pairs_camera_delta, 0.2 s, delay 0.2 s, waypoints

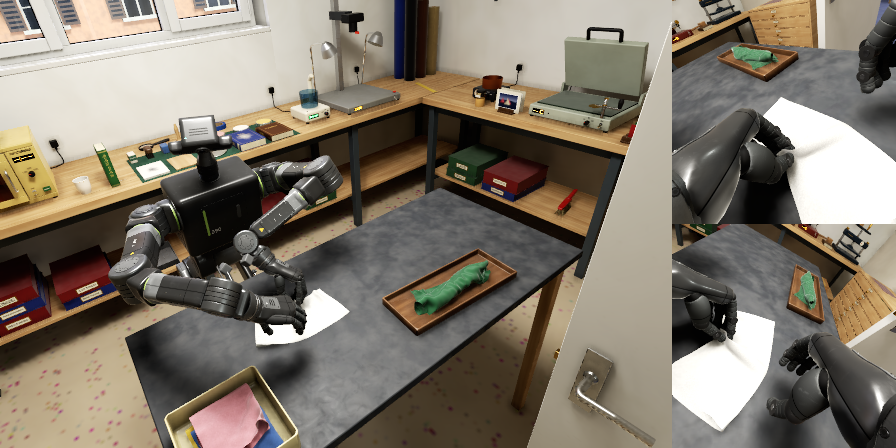R -132 251 986, 5 73 68, 92 -30 25, 48, tips 15 16 124, 21 78 125, 4 78 125, -13 79 121, -28 80 109. L -120 228 1139, 15 97 19, -99 15 1, 0, tips 17 -44 122, 23 -56 127, 4 -52 125, -13 -47 121, -28 -49 109. Base. Camera 823, -8 -84 -54

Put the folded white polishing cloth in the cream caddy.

R: position x=+10 y=-2 z=+12 grip=-1 thumb thumb_x=+0 thumb_y=+0 thumb_z=+0 index index_x=+0 index_y=+0 index_z=+0 middle middle_x=+0 middle_y=+0 middle_z=+0 ring ring_x=+0 ring_y=+0 ring_z=+0 little little_x=+0 little_y=+0 little_z=+0 | L: position x=+0 y=+0 z=+0 rotation rx=+0.1 ry=+0.0 rz=+0.0 thumb thumb_x=+2 thumb_y=-27 thumb_z=-14 index index_x=-4 index_y=+23 index_z=-11 middle middle_x=+1 middle_y=+10 middle_z=-5 ring ring_x=+0 ring_y=-1 ring_z=+0 little little_x=+0 little_y=-1 little_z=+0 | base forward=+0 left=+0 turn_left=+0.0
